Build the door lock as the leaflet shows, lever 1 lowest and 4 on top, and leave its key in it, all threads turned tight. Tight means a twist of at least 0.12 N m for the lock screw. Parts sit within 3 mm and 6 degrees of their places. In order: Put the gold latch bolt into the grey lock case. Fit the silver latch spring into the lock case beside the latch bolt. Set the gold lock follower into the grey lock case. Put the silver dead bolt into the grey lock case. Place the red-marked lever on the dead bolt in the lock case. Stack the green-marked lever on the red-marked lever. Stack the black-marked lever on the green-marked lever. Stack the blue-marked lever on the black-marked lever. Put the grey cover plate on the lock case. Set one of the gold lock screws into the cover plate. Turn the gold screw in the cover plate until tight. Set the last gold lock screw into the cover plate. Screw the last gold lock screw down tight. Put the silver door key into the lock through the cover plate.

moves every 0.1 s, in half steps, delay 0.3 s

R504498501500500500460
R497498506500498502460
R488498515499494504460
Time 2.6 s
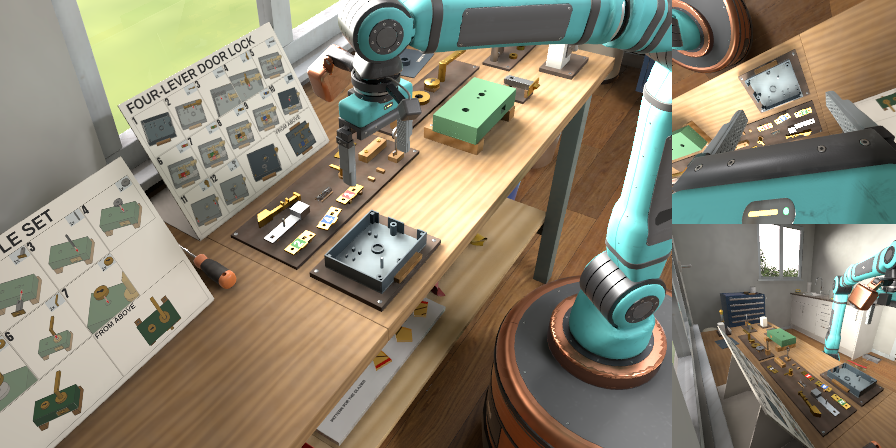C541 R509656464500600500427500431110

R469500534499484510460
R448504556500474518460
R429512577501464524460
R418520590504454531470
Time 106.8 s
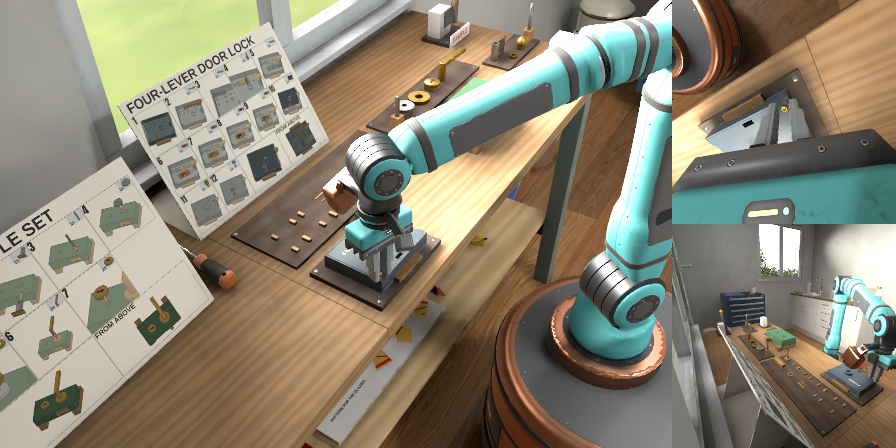C541 R509711459500600500428500431016

R502498500500360500500
R502498500500360502500
R502496500500360502500
R502496500500360500500
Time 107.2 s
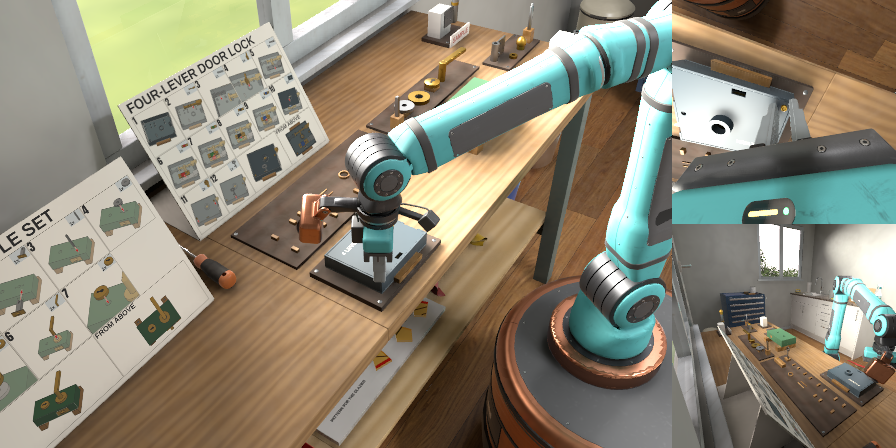C541 R509711459500600500502500400016

R504496501500360500500
R502498500500360500500
R502498500498360500500
R502498500500360500500
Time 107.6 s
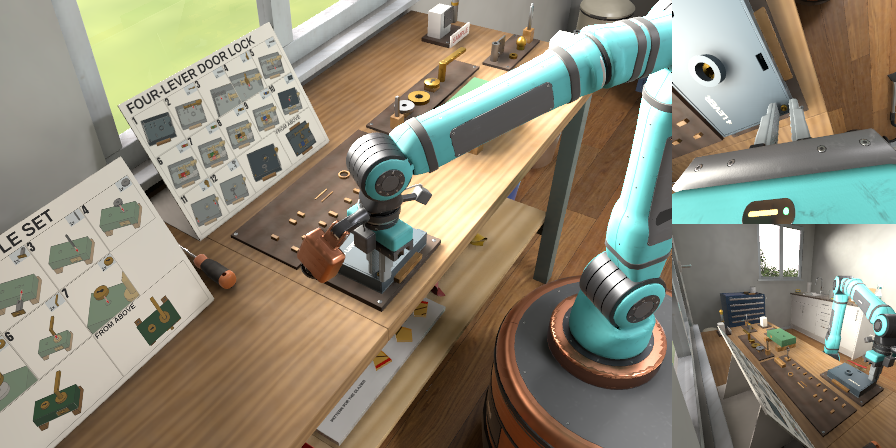C541 R509711459500600500575501434016

R502498500500360498500
R504498501500360500500
R502496500500360500500
R502498500500358500500
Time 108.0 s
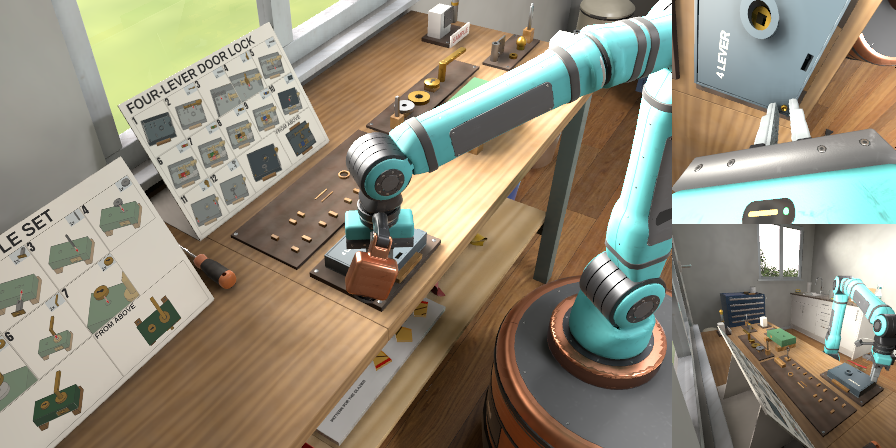C541 R509711459499600500599501510016

R502496498500358500500
R502498498500360500500
R504498501500376500484
R504498501502450500500
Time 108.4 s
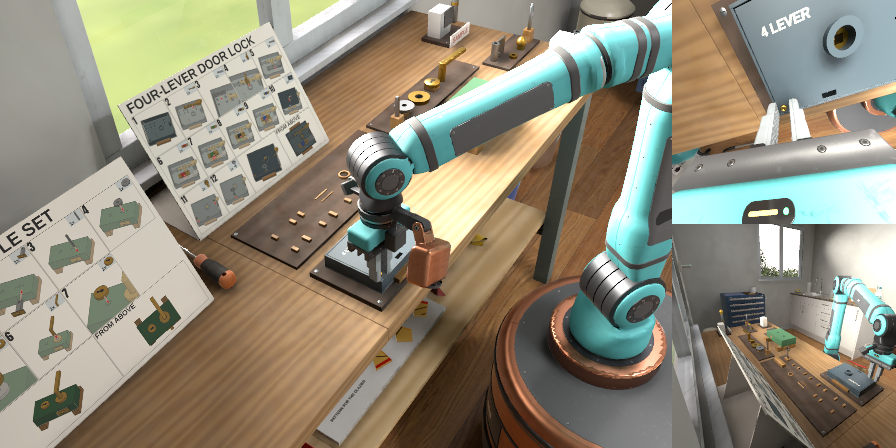C541 R509711459499600500559501580016

R502498500502538500500
R502498500502608500500
R502498500500634500500
R502498500500638500500
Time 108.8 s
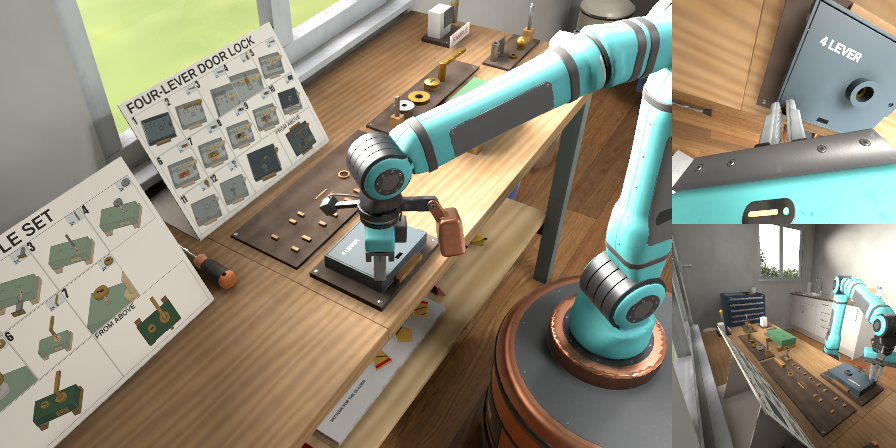C541 R509711459500600500506500600008

R502498500498638500500
R502498500498638500500
R502498500500638502500
R502498500500636502500
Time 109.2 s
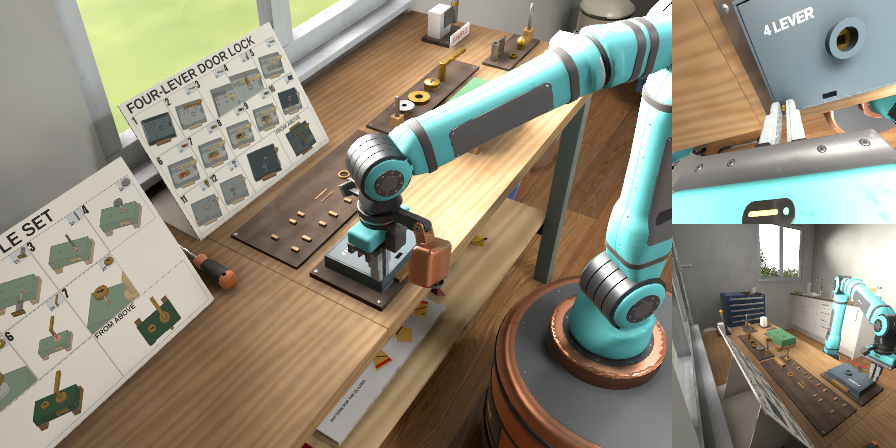C541 R509711459500600500579500561008

R502498500502636502500
R504498501500636500500
R504498501500638500500
R504498501500638500500
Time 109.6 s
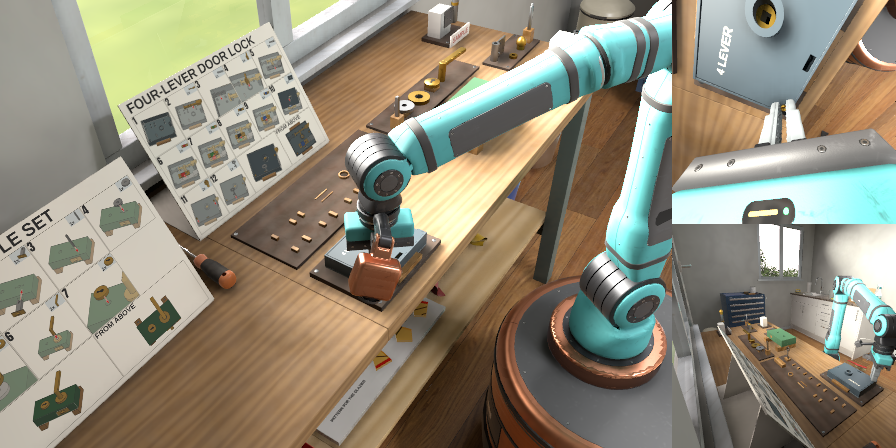C541 R509711459500600500600500495008

R504498501500638500500
R504498501502638500500
R504498501502636500500
R504498501502636500500
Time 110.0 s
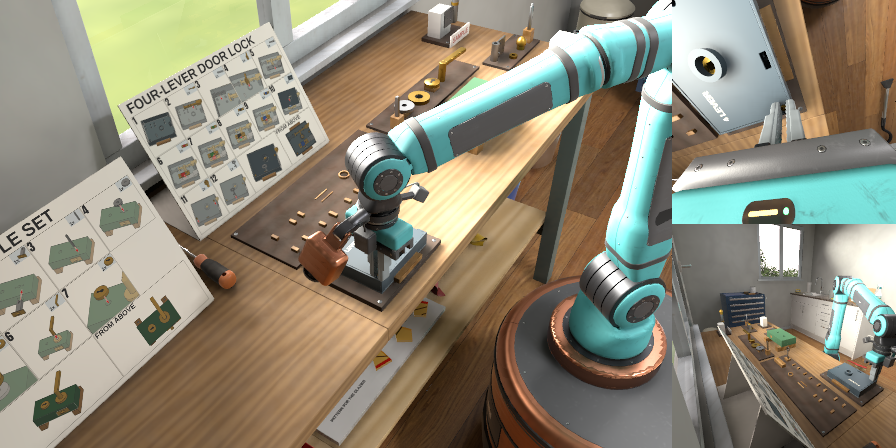C541 R509711459500600499565499424008

R504498501500636500500
R504498501500638500500
R504498501500638500500
R504498501502638498500
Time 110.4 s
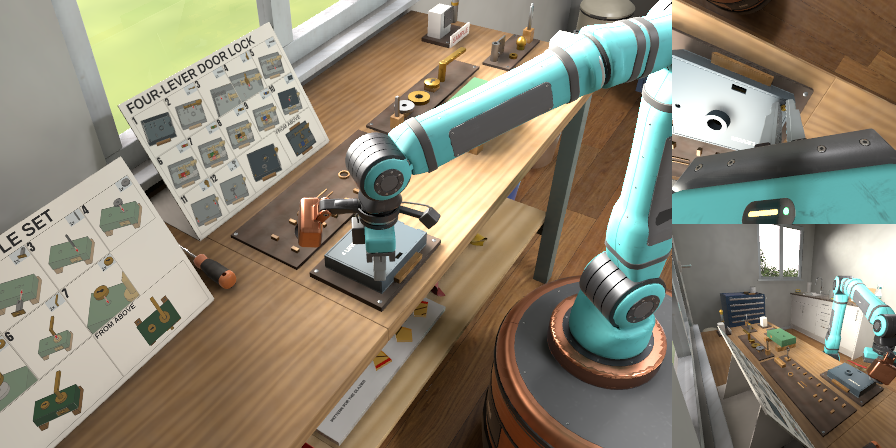C541 R509711459500600500490500400008

R504498501500638498500
R504498501500638498500
R504498501500636500500
R504498501500636498500
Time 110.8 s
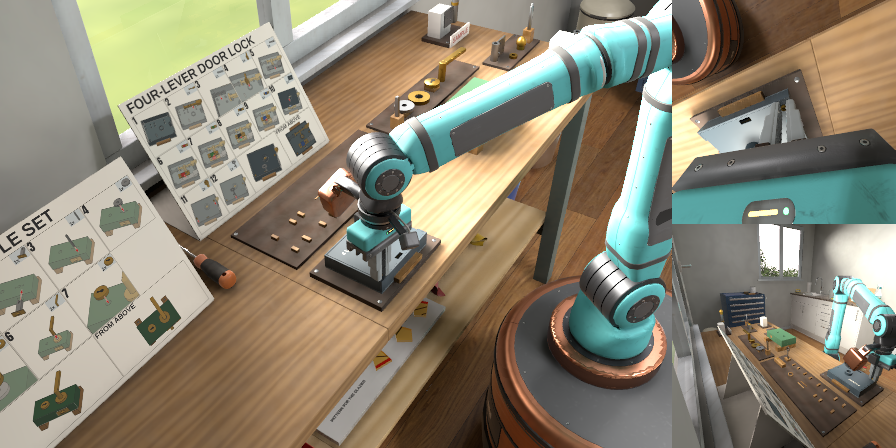C541 R509711459499600500421499438008

R502498500500636498500
R502498500500638498500
R502498500500638500500
R502498500500618500500
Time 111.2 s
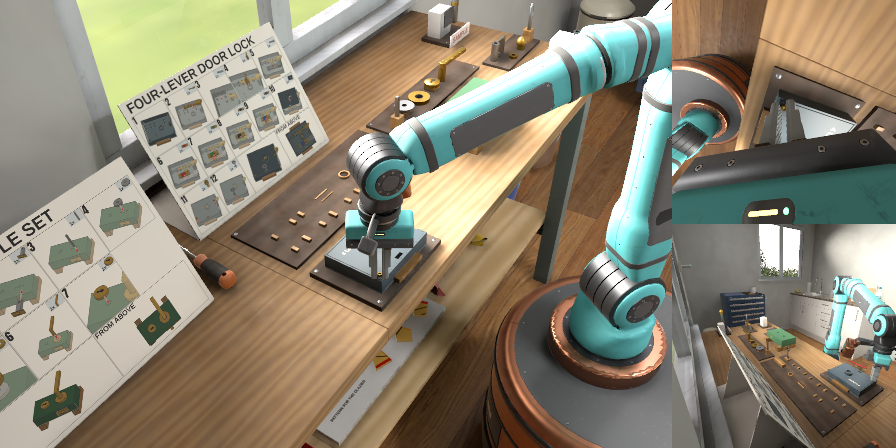C541 R509711459499600500401499514008

R502498500500574500500
R502498500500534500500
hold
hold
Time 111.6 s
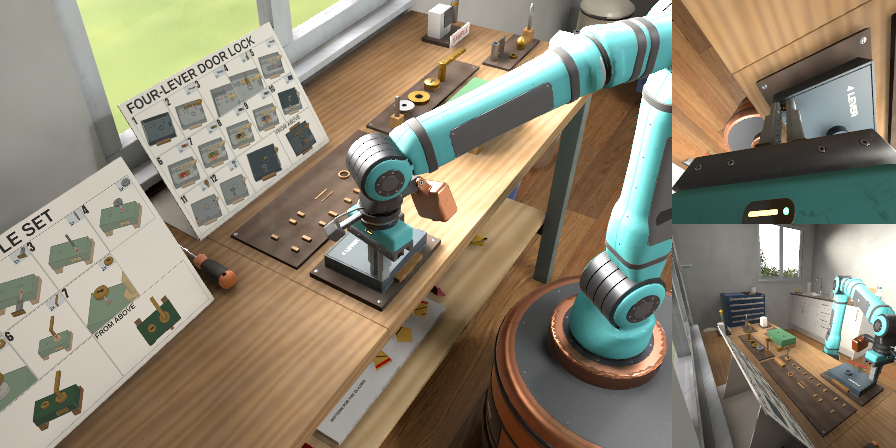C541 R509711459500600500438500578008

hold
R502498500500454500510
R502498500500408500508
R502498500500370500500
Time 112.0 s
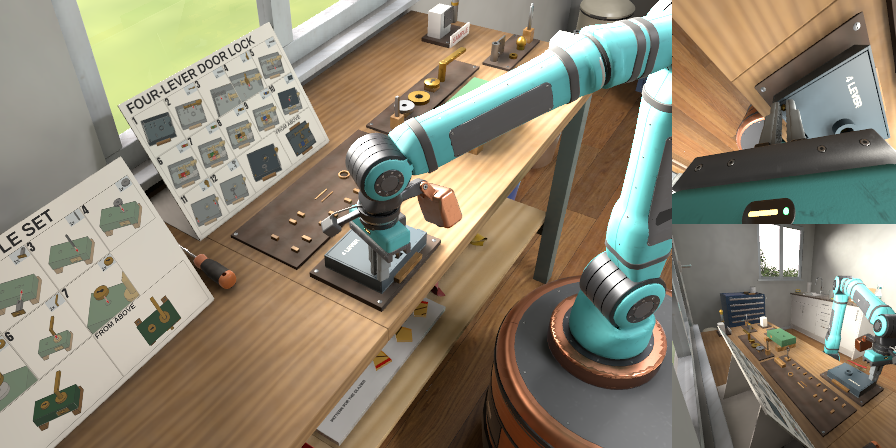C541 R509711459500600500445500583008

R502498498500360500500
R504498499500360502500
R502498498500360502500
R504498501500360502500
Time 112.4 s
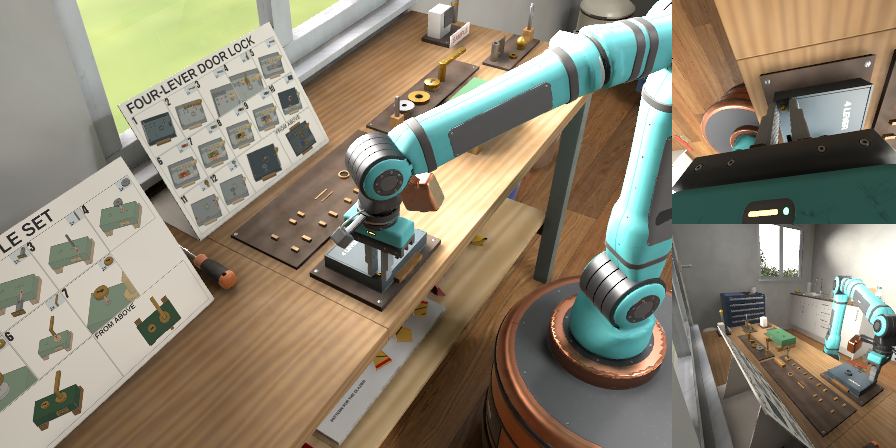C541 R509711459500600500411500546016

R502498500500360500500
R502498500500360500500
R502498500500360500500
R504498499500360502500
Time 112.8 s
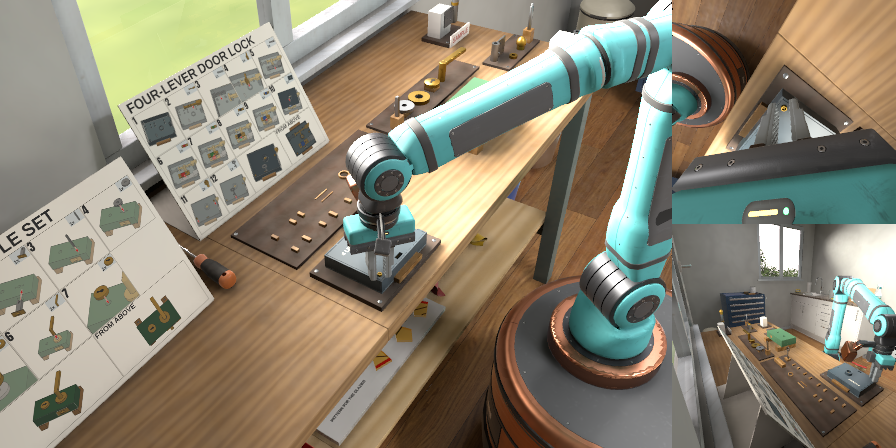C541 R509711459500600500406500465016

R504498501500360502500
R504498501500360502500
R502498500500360500500
R502498500500360500500
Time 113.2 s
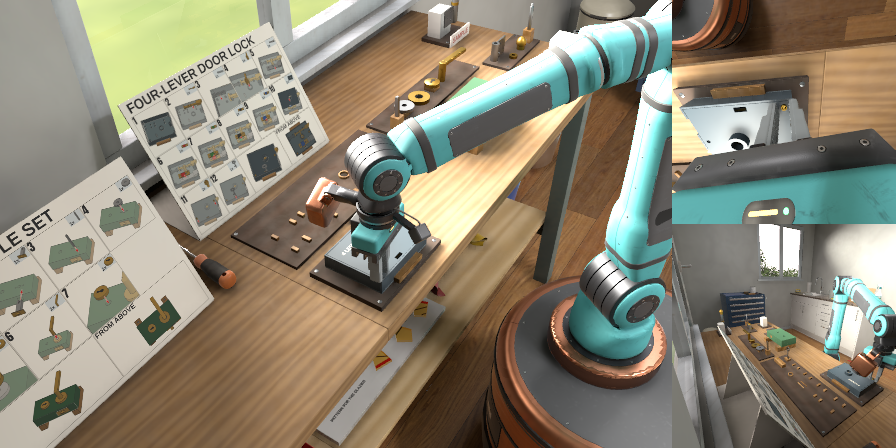C541 R509711459500600500462500408016

R502498500500360500500
R504498501500360500500
R504498501500360500500
R504498501500360500500
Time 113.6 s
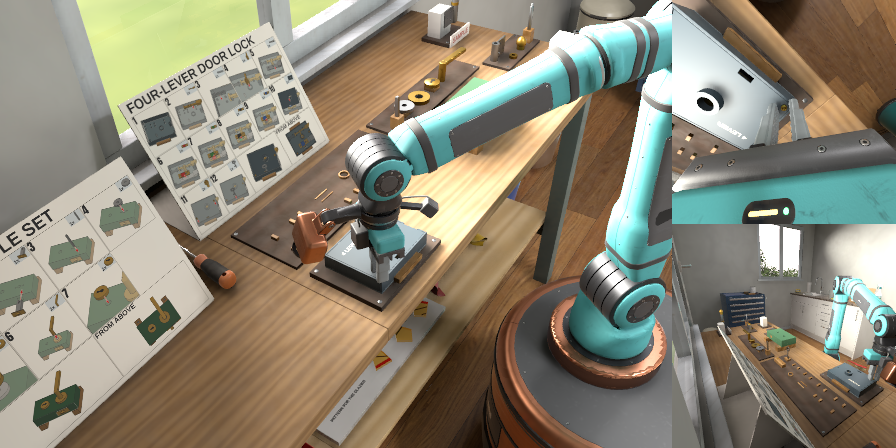C541 R509711459500600500542500409016

R502498500500376500484
R502498500500452500500
R502498500500540500500
R502498500498610500500
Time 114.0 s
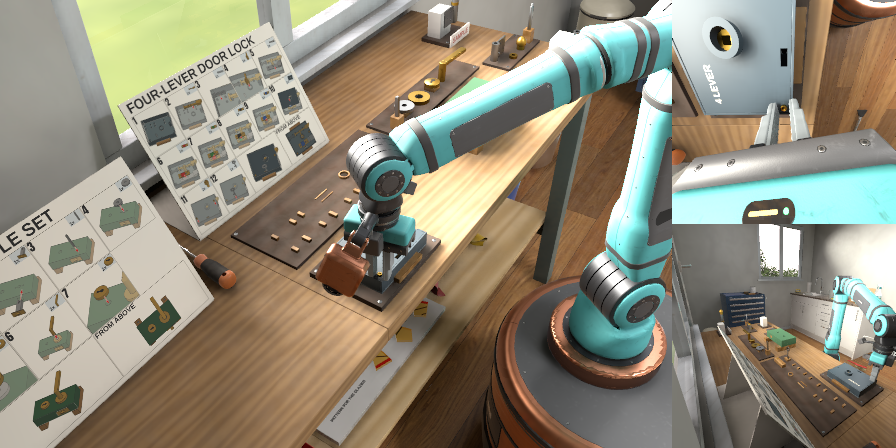C541 R509711459500600500595501469016

R502498500498636500500
R502498500500640500500
R502498500500640500500
R502498500500640500500
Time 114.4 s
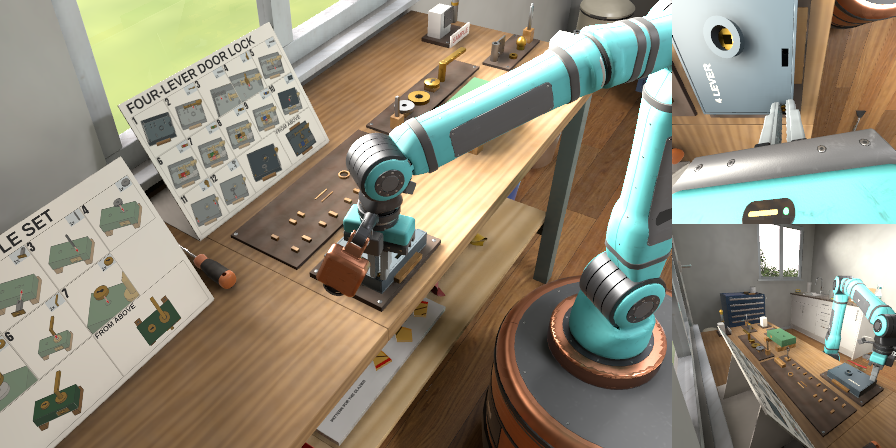C541 R509711459500600500588500452008

R502498500500640500500
R502498500500640500500
R502498500502640500500
R502498500502640500500
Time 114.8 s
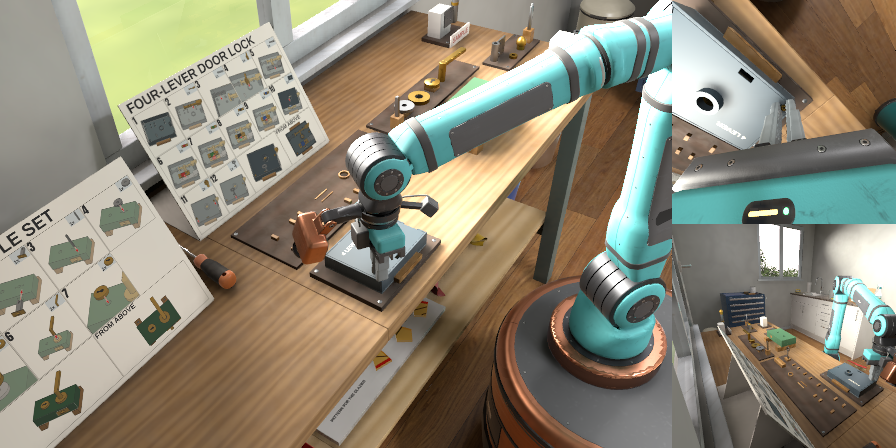C541 R509711459500600499524499403008

R502498500502640500500
R502498500500640500500
R502498500500640500500
R502498500500642500500
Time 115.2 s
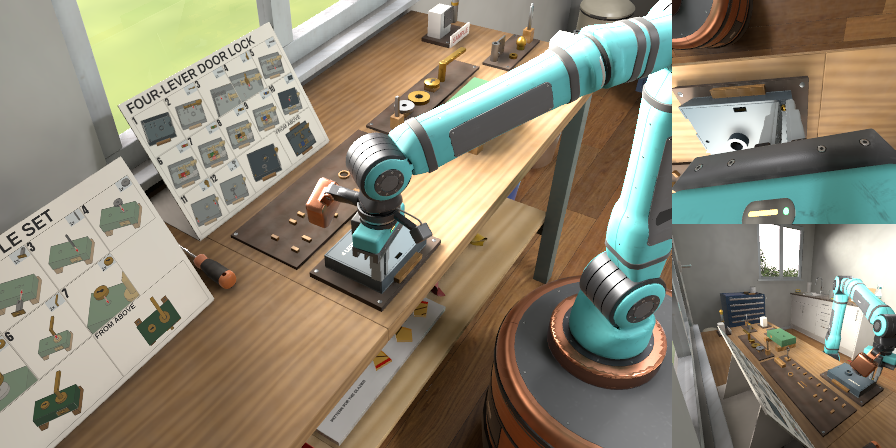C541 R509711459500600500445500417008

R502498500500640500500
R502498500500640500500
R502498500500640500500
R502498500500640500500
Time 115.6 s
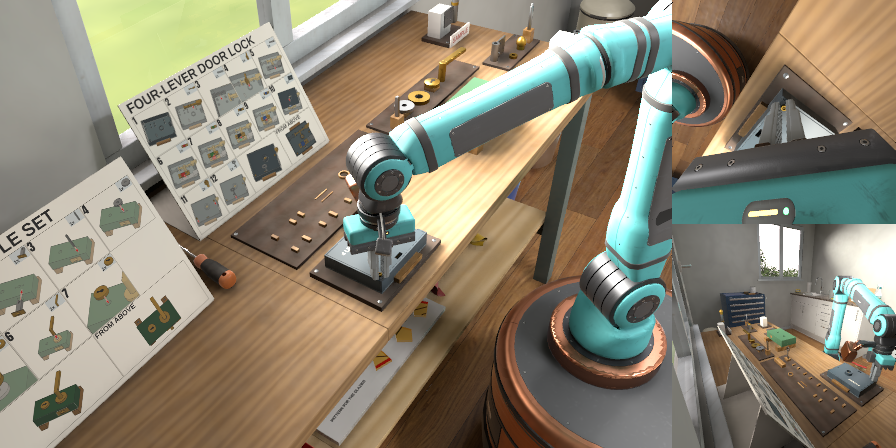C541 R509711459500600500401500484008

R502498500500634500500
R502498500500594500500
R502498500500550500500
hold
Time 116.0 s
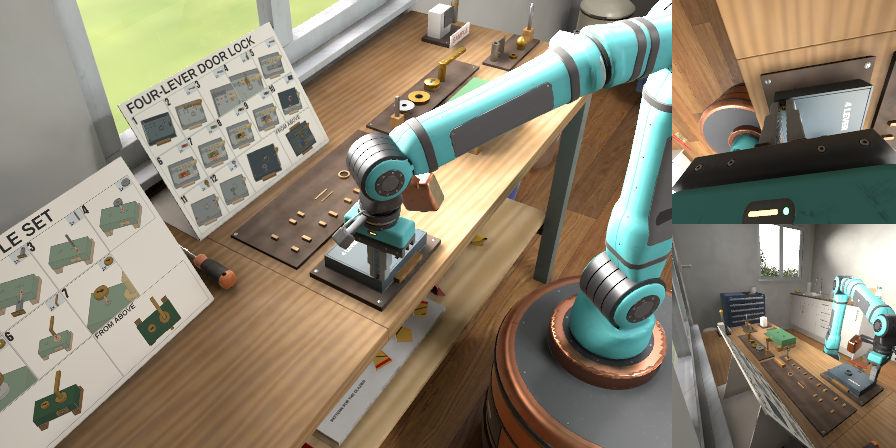C541 R509711459500600500421500562008

hold
hold
R502498500500500500510
R502498500500500500508
